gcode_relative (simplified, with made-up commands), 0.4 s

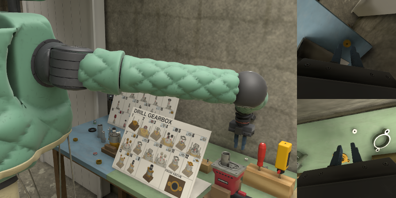R 813 -569 78, 0 0 -100, -5 -100 0, 25. L 912 313 49, 0 0 -100, 96 28 0, 25. Base. Camera -545 -954 762, 78 53 -32, 57 -82 1

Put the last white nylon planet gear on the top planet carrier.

T1 G91 G1 X16.6 Y-30.3 Z-29.8 A0.3 B0.1 C-3.7 S24.7
T2 G91 G1 X0.3 Y-0.1 Z-0.4
